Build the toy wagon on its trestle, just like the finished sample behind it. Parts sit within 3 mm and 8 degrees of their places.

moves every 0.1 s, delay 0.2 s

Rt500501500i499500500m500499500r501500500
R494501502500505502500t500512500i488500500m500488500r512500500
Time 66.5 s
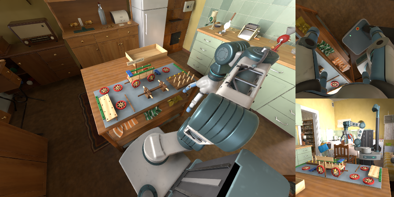C551 R568605334500600500423500436160t500407658i593500658m500593658r407500658e536549277

R484502505500513504500
R475504507499520506500t500511499i489500499m500489499r511500499
R467505510499525508500t500503501i494500501m500494501r506500501e520495508
R464507511498527510500t500515502i477500503m500477503r523500503
R464508511497528511500t500506500i492500501m500492501r508500501
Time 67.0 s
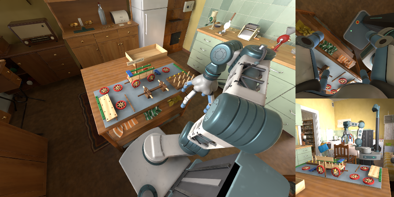C551 R558606337493600500410494458140t500420658i580500658m500580658r420500658e545547277

R465509511495528510500t500512500i483500501m500483501r517500501
R465510511493528510500t500492498i511500497m500511497r489500497
R465511511492527510500
R466510510492527510500t500491499i513500498m500513498r487500498
R467510510491526509500
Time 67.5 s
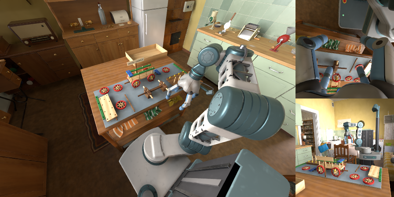C551 R540611342476597498403476508130t500424658i573500658m500573658r427500658e548546282

R468510510489525508500
R468511510488525508500
R468510510487526508500
R468510510486525507500
R469510510485524506500e504500521
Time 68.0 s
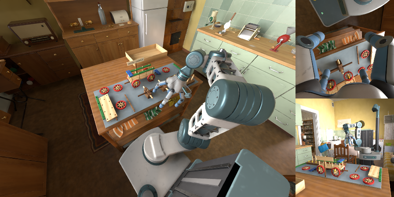C551 R522616348461592494423471556139t500421657i579500658m500579658r421500658e549546290

R470511510484523506500
R471510509483523506500
R470510510482523505500
R470510510482522504500
R471510509481521503500
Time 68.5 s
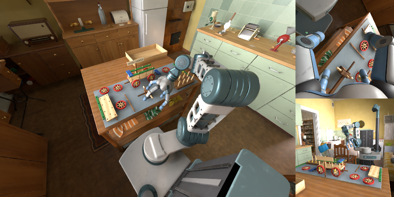C551 R506621353448585486457488590139t500421657i579500658m500579658r421500658e549546302

R472510509480521503500
R472511509479521502500
R472511508479520502500
R472510508479519501500
R472510509478519500500
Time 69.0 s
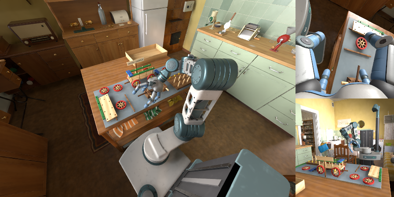C551 R490627357438576478494523597139t500421657i579500658m500579658r421500658e546548318

R472510509477518499500
R473510509477517499500
R473511508477517498500
R473511508477517498500
R474510508476516497500
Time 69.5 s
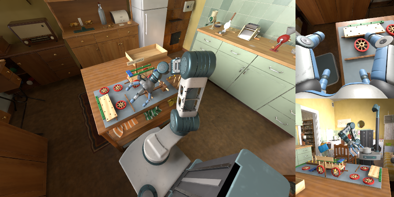C551 R475632362431566469524560576139t500421657i579500658m500579658r421500658e540551335

R474510509476515496500
R474511508476515495500
R474511508475515495500
R475511508475514495500
R475512508475513495500
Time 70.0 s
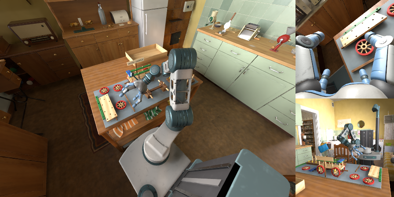C551 R461637366426556462546583533139t500421657i579500658m500579658r421500658e532557352

R475512507475513494500
R476512507475512493500
R477513507475512492500
R477513507475512492500
R479512506477510493500
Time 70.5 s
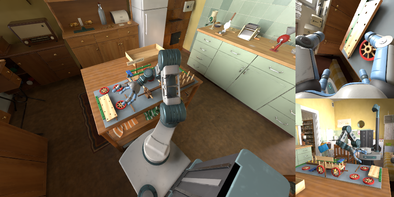C551 R449643370423545455557580481139t500421657i579500658m500579658r421500658e522566367

R483510505481508494500
R489507503488506496500
hold
hold
R500501500500500500500
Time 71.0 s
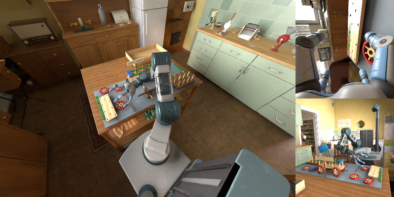C551 R441648372421539453560565453139t500421657i579500658m500579658r421500658e515572375

R496509498
R493518496500501500500
R493522496
R495521497500501500500e498515505
R498516498e499513505
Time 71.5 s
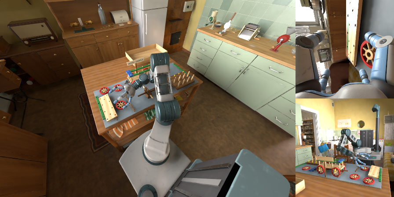C551 R439654371420539454559565452139t500421657i579500658m500579658r421500658e513576377

R500512499
R500507500
Rt500506500i495500500m500495500r505500500
R499506500t500512500i489500500m500489500r511500500
Rt500512500i489500500m500489500r511500500
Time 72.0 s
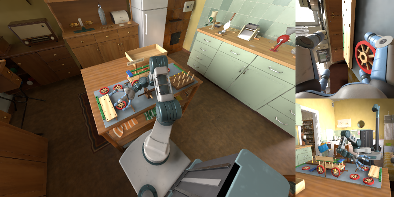C551 R438658370420539454559565452136t500422657i577500658m500577658r422500658e513580379

Rt500512500i501500500m500496500r511500500
Rt500505500m500502500r511500500
Rt500505500r504500500
Rt500504500r504500500
Rt500502500i496500500m500495500r502500500
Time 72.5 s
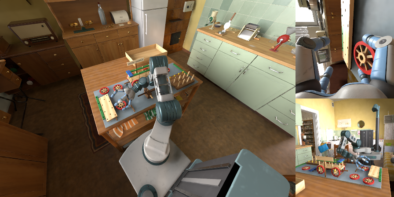C551 R438659370420539455559565452115t500438657i572500658m500572657r438500658e513580379

Rt500505500i490500501m500489501r508500500
Rt500508500i484500501m500483501r513500499
Rt500509499i482500500m500481500r514500498
Rm500482500r510500499
Rt500494500i488500499m500488499r491500500
Ri486500500m500486500r488500501
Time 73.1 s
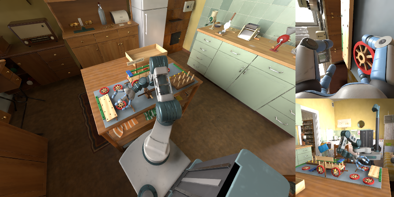C551 R438659370420539455559565452102t500449657i570500658m500570658r452500656e513580379

Ri484500500m500484500
Ri481500499m500482499
Ri479500499m500480499
Ri477500499m500478499
R501500499i475500499m500476499
R506491494504499500500i473500499m500474499
R513480488511498500500i471500499m500472499
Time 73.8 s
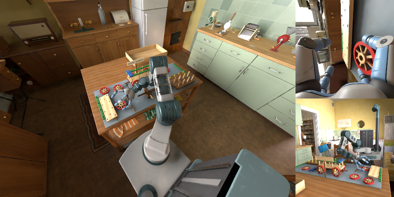C551 R438659370420539454559565452110t500441657i570500657m500570657r441500657e513580379

R523475481519497501500i469500498m500470498
R532478476525495502500i468500498m500468498
R539482476528493501500i466500497m500466497
R543486478528492500500i464500497m500464497
R547492482528490499500i462500496m500463496e536475443
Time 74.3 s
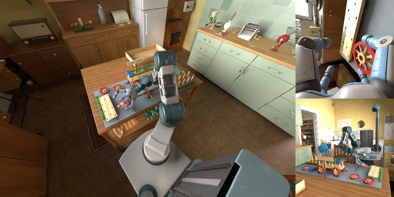C551 R449650362421550464560577477110t500441657i570500657m500570657r441500657e524560358

R549496485528489498500i461500495m500461495e537483442
R550498489527489497500i459500495m500459495e536488443
R549500491526489496500i457500494m500457494e533491446
R549503494526488495500i456500494m500455494e528494450
R550506496526487494500i454500493m500453493e523497454
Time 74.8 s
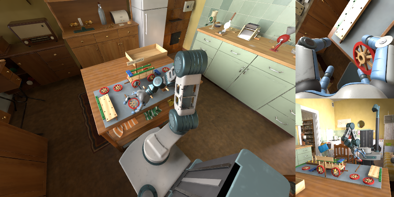C551 R474648354428567481561574528110t500441657i569500657m500570657r441500657e543551329

R549508499525486493500i453500492m500452492
R548510502524485492500i451500491m500450491
R547514506524485491500i450500491m500448490
R545517511524485490500i448500490m500447490
R537520517523485489500i447500490
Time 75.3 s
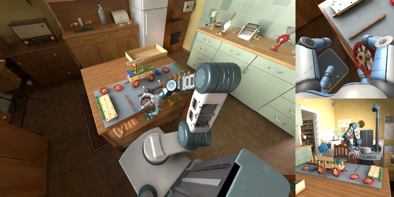C551 R500652354439579499555544571109t500441657i569500657m500569657r441500657e552549310

R527522523522485488500
R516522526519486488500
R508519525516488489500
R502513517510492493500
R500505508
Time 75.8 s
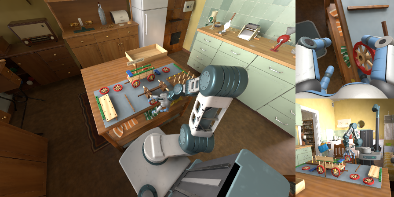C551 R516663364452586517537502593109t500441657i569500657m500569657r441500657e553551312

hold
hold
hold
R498500502501501500500
R496499504502502501500
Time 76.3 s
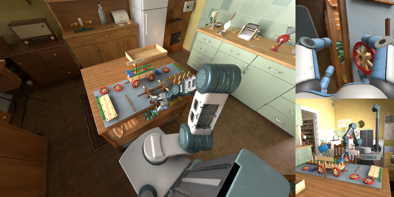C551 R516665368455587520532495595110t500441657i569500657m500569657r441500657e552551314

R495499504
R496500505501501501500
R496500507
R495500508
R494500510
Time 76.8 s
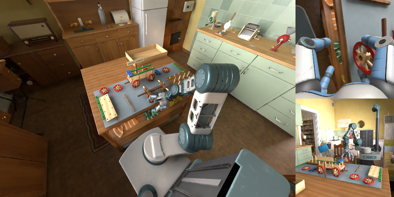C551 R514665370455586523534494594109t500441657i569500657m500569657r441500657e551551315

R493500512
R493500513
R493500512e497503506
R495499508e498502503
Re499500501
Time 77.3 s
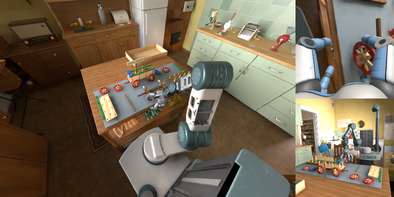C551 R511665376455586522534494594109t500441657i569500657m500569657r441500657e550553320

hold
hold
hold
R500498500t500485500i460500496m500459497r485500500
R500497500t500473500i472500504m500471504r473500500
Rt500476500i479500507m500478507r472500500
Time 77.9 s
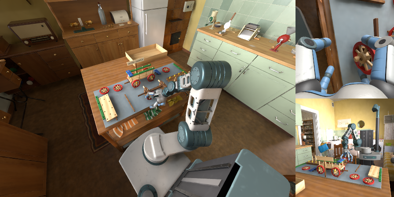C551 R510665377455586522534494594110t500440657i568500657m500570657r440500658e549552320

Rt500484499i483500507m500482507r482500499
R499499502t500493500i487500505m500486505
Rt500497500i490500503m500489503
Ri494500501m500493502
Ri498500500m500497500
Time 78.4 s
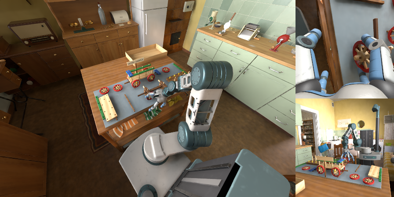C551 R511664377455586523535494594141t500411657i571500664m500571664r411500657e550552319

Ri501500499m500500499
Ri504500498m500503498
Ri507500498m500506498
Ri509500497m500509497
Ri511500496m500512496
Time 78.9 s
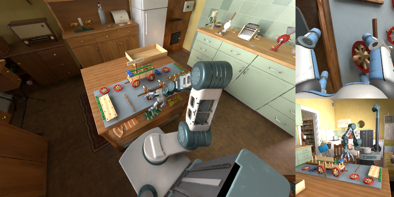C551 R510664377455586523535494594144t500411658i574500663m500574663r411500657e550552320

Ri511500496m500511496
R500498500m500508497
R500485500m500505498
R500471501501500499500t500506500i496500499m500497499r505500500
R501462506504497496500t500510500i491500500
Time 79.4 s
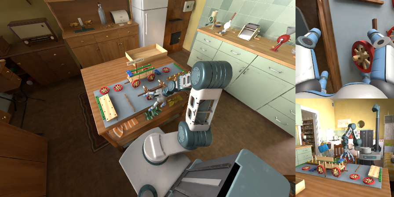C551 R510663377455586523534494594158t500411658i588500658m500588658r411500657e550551318

R503460512508492493500t500505500i496500500m500495500r505500500
R507463520512488490500t500504500i496500500m500495500r505500500
R510468527516484487500t500502500i497500500m500495500r505500500
R511476534517483485500i498500500m500497501r503500501
R512482539516483483500t500506501i492500502m500492502r508500502
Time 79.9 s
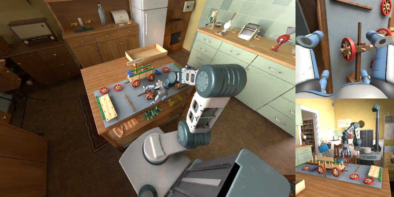C551 R513644384461587530521477595143t500419658i581500658m500582658r418500658e549547306

R513487542516483483500t500501500i498500500m500497500r503500500
R514491543516483482500t500505501i493500501m500492501r508500501
R515495544515484481500t500498500i503500499m500503499r498500499
R515497545514484480500t500498499i503500499
R515499545513484479500e494508525
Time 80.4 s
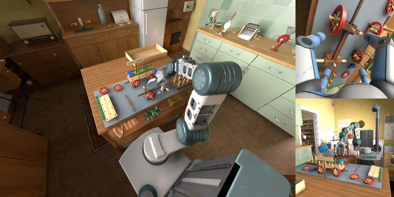C551 R520636405476586545479451584131t500424658i575500659m500574659r425500659e546548314

R515500545512484478500e494510525
R515501544512485478500
R514502545511485478500
R515504546510485477500
R515504545509486476500
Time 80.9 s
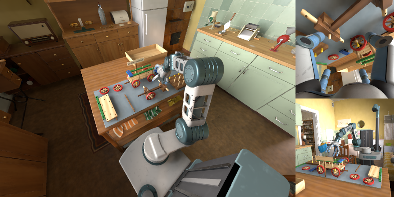C551 R529636429493581558437451561138t500421657i579500658m500579658r422500658e543553328

R515505545508486475500
R515506545507487475500
R515507545506488474500
R515508545506488474500
R514508545505488473500
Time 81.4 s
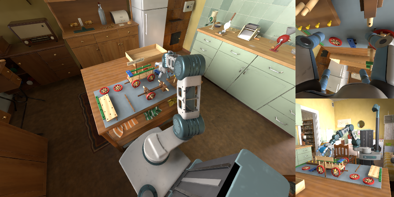C551 R537638453510572568409479535138t500421657i579500658m500579658r422500658e538561346

R515509545504489473500
R514510544503490472500
R515511544502490472500e488533535
R514513544501491472500e487538536
R514515542501493473500e486540535
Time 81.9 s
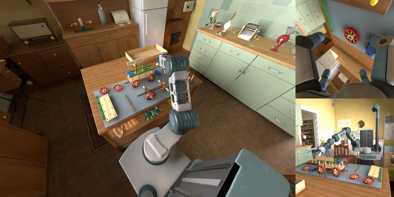C551 R545641476526559576404525514138t500421657i579500658m500579658r422500658e531574365

R511515536501494476500
R510513528500495480500
R506507515500497488500
R502503505
R500500500
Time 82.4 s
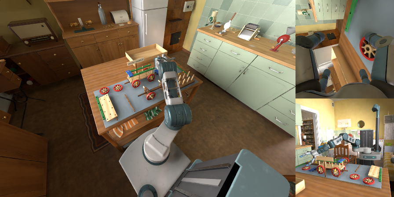C551 R552647495539547579421562502138t500421657i579500658m500579658r422500658e526590378

hold
hold
hold
R502510504
R503520508
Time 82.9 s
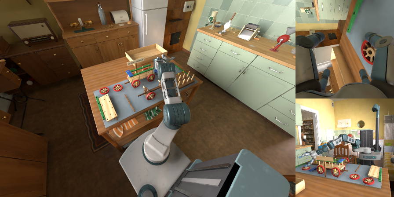C551 R552648496539546580422563502138t500421657i579500658m500579658r422500658e526591379

R503524508500499499500
R502520505
R502516502
R500513501
R499507500
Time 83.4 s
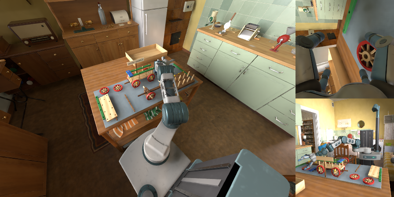C551 R554657499539545580423564502138t500421657i579500658m500579658r422500658e526598383

hold
Rm500502499
Rt500513501i489500500m500490500r511500500
R500506500m500489500
Rt500512500i489500500m500489500r511500500
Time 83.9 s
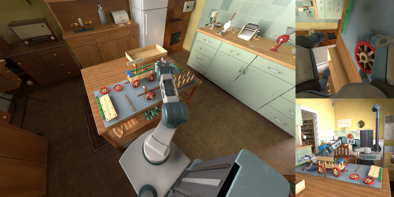C551 R554658499539545580423564502137t500422657i578500658m500577658r422500658e526599383

Rt500509500i502500500m500502500r511500500
R502502500500500500500t500499499i497500500m500496500r501500500
Rt500501500i491500501m500490501r504500500
Rt500504500i484500501m500484501r509500500
Rt500507500i482500501m500481501r512500500
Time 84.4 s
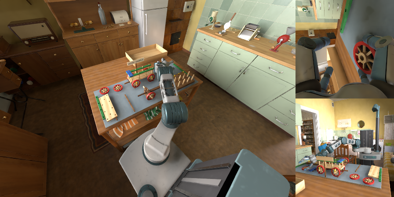C551 R553659499539545580422563502117t500436658i572500657m500572657r436500658e526599383

Ri482500500m500482500
hold
hold
hold
hold
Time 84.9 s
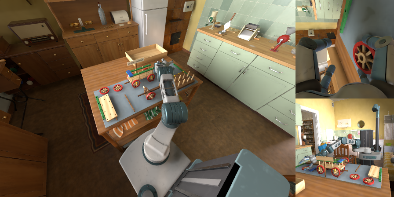C551 R553659499539545580422563502109t500442658i570500658m500570658r447500658e526600383

hold
R504487493500502504500
R507473484500505510500
R511461472500508517500e517458475
R512460463499511523500e521452466
R513463455498513526500e523452460
R511469450498513526500
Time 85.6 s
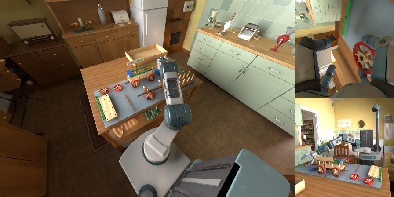C551 R557646488536553576411545511109t500442658i570500658m500570658r447500658e532584373

R510476447498514525500
R509481446497515524500
R507486445497515524500
R506490444497516524500
R505494444496517524500
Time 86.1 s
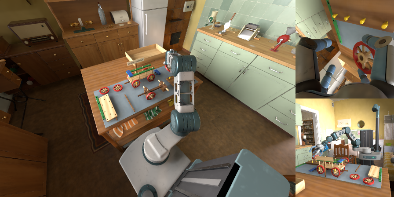C551 R561635461527569567406503534109t500442658i570500658m500570658r447500658e542564351

R504497444496517524500
R503500445496517523500
R503503445496518523500
R501506446495518522500
R500509446495518522500e513493461
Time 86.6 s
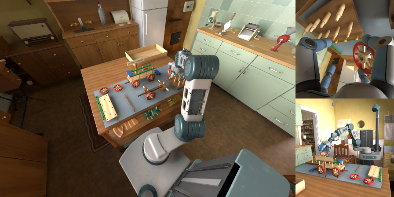C551 R563634432515581557427470562109t500442658i570500658m500570658r447500658e548553329

R499511447495518522500
R499514448495519522500
R497518451494519521500
R495522454493519521500
R494527458494519521500
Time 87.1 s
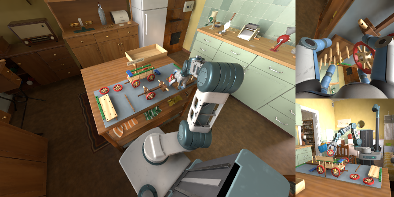C551 R562641405501588548467455583109t500442658i570500658m500570658r447500658e554549311

R492531464494520521500
R490536475493520520500
R488539486493519519500
R488537494494516517500
R490529498495513513500
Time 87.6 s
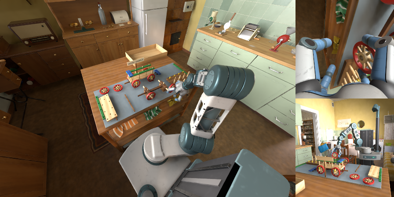C551 R557658390484590541515461591109t500442658i570500658m500570658r447500658e558551311

R494516499497507507500
R497506500499502503500
hold
hold
hold
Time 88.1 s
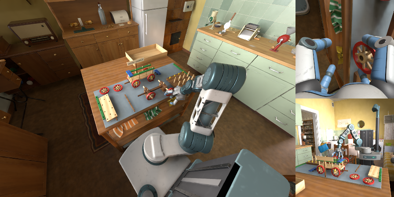C551 R554666389478589539531468590109t500442658i570500658m500570658r447500658e560554318

R498500502501500500500
R497500503502500501500
R496500504
R497499505
R496499508
R495500509
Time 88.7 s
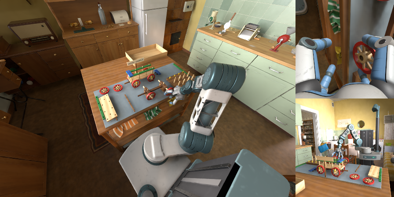C551 R553666391477588541531467589109t500442658i570500658m500570658r447500658e560554319

R494500510
R493500511
R493500512
R494500511
R496499507
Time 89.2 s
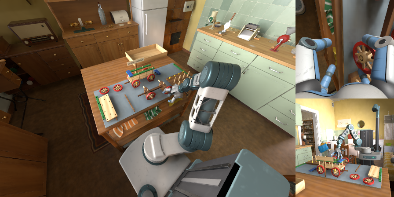C551 R550666396477588541531467589109t500442658i570500658m500570658r447500658e559555323

hold
hold
hold
R500498500i483500500m500483500
R500497500t500492502i492500502m500491502r491500502
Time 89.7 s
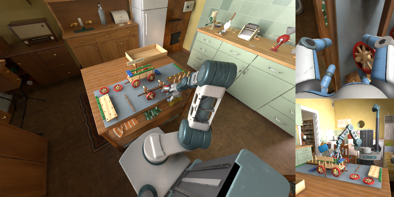C551 R548666398477588541531467589109t500442658i570500658m500570658r447500658e558555324

Rt500479502i507500502m500507502r475500502
Rt500472500i518500500m500518500r466500499
Rt500477498i519500499m500519499r472500498
R500499500m500514498r484500497
Ri505500499m500505499
